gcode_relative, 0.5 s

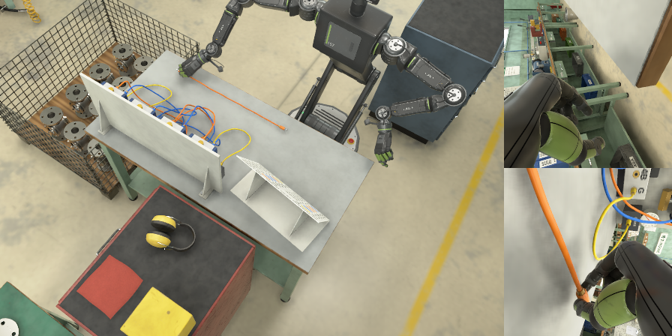R 491 -655 827, 8 -75 -65, 99 12 -1, 4, tips 15 32 124, 16 57 125, 6 44 64, -10 42 57, -22 42 52. L 327 456 853, 3 74 -67, -100 4 0, 18, tips 15 -24 125, 15 -71 126, 6 -44 75, -10 -40 66, -22 -39 59. Base. Camera 1514 480 2550, -40 -26 -88, -59 81 3

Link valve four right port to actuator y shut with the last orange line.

T1 G91 G1 X26.7 Y-5.9 Z21.5 A-7.0 B3.2 C15.4 S0.0
T1 M100 (thumb) -0.9 0.5 0.5
T1 M100 (little) -0.3 0.1 -1.0
T2 G91 G1 X0.0 Y0.0 Z0.0 A0.0 B0.0 C0.0 S18.5
